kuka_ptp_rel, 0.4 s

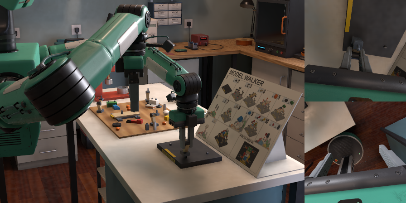R joints 133 65 -100 125 -59 103 -110, 398 -299 1110, 0 0 -100, -14 -99 0, 110. L joints 100 5 -108 78 103 -76 -10, 614 -63 873, 0 1 -100, 98 18 0, 17. Torso joints 545. Base. Camera 215 -1369 1425, 20 94 -28, 98 -21 -1

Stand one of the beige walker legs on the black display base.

L: PTP_REL {A1 0.01, A2 0.22, A3 -0.01, A4 0.28, A5 -0.06, A6 0.04, A7 0.06}
L: GRIP(0.0)
